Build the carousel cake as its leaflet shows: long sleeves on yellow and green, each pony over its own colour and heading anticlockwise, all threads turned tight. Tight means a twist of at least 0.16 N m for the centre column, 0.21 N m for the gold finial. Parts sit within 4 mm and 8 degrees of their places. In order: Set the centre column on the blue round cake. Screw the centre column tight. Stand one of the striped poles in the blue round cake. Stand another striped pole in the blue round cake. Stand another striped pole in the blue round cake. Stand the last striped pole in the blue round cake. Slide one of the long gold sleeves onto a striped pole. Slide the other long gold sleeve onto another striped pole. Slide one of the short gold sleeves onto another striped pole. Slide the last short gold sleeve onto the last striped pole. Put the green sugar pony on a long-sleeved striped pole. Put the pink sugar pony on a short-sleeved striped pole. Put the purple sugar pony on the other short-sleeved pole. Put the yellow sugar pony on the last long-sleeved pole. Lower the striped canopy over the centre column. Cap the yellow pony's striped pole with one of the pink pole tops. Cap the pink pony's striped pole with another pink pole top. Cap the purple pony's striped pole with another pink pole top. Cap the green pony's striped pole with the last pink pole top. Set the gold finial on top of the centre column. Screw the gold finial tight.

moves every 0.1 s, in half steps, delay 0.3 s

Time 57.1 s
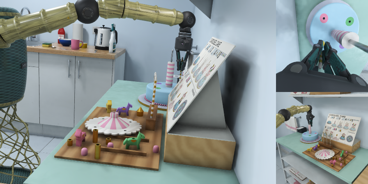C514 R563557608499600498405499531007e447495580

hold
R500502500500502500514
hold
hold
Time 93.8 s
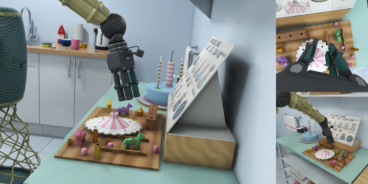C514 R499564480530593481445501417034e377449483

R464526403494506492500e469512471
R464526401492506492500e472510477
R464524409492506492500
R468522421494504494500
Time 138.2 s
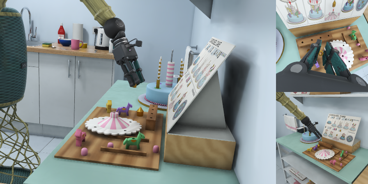C514 R507558528545582465439499421016e394428559

R530468599502470500500e496498474
R528468599502470500500e499502470
R528468599500472500500e505504472
R528468599500472500500
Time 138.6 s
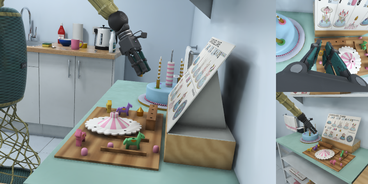C514 R513551550551582476458499409016e391427556

R530468599502470500500
R530470599502470500500
R532468599502470498500e527520473
R536470597502470498500e535528471
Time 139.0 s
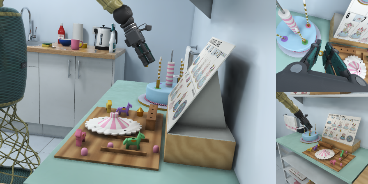C514 R519544572555583487479499402016e392427551

R542474595502470500500e546534477
R550476593500470500500e554542481
R552478589500470500500
R545482577502474498500
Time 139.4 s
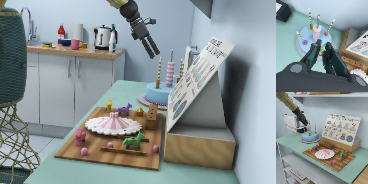C514 R528536596556583502504500400016e400434545

R535486559502480498500
R521502536502488498500
R508516514
R502514504
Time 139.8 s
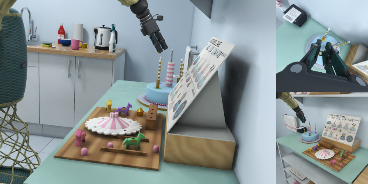C514 R537532612555582512521500402016e409441544

hold
hold
hold
R498506500
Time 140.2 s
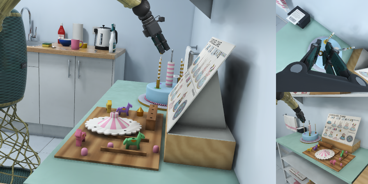C514 R539534615555582514524500403016e413444544

R498512500
R500514500
R500514500
R500514500
R500520500e508506498
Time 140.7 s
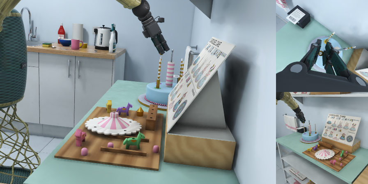C514 R539536615555582514525500403016e413444545

R500536500
R500554500
R498568502
R498576502
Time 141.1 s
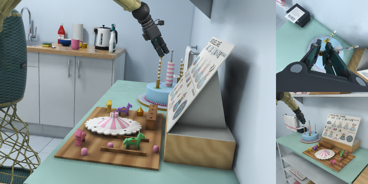C514 R539539615555582514524500403016e414445545

R500580500e522520526
R500580498
R500570500
R500558502
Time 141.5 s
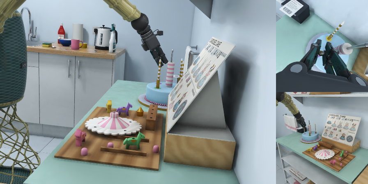C514 R539556615555582514524500403016e419449551

R500540500
R498526500
R498512500
R500504500
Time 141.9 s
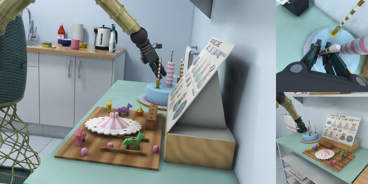C514 R539569615555582514524501403016e422452556

R500500500
hold
hold
R500500500500500500514
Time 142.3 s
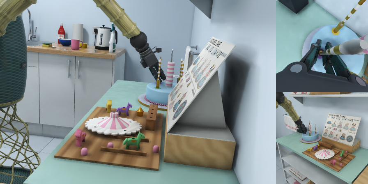C514 R539573615555582514524500403016e423453559

hold
hold
hold
R500492502
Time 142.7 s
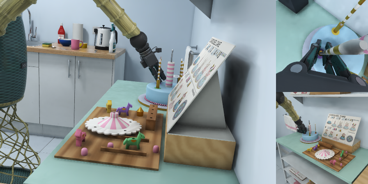C514 R539573615555582514524501403019e423453558

R500466502
R498434500e483484462
R498408498e477480450
R500396500e473478455
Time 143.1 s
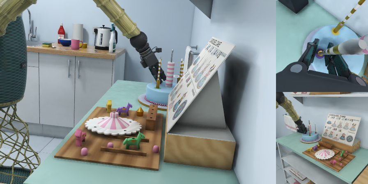C514 R539572615555582514524501403030e422452557

R500394502e473478461
R500398500e475480464
R498412490e479486464
R497430472498500504500
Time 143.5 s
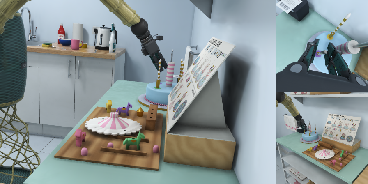C514 R539551615555582514524500403030e417447548

R493446444498500506500
R488462420498502508500
R484486404498504510500
R486508398498504512500e489514426
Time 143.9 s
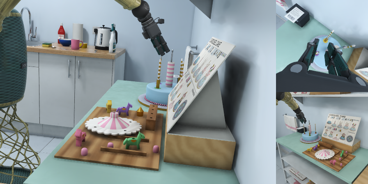C514 R538535612554583514524500403030e413444542

R488524398496502512500e493520424
R486530396496502512500e491520432
R484530398498504512500e489520438
R484530400498504512500e489520440
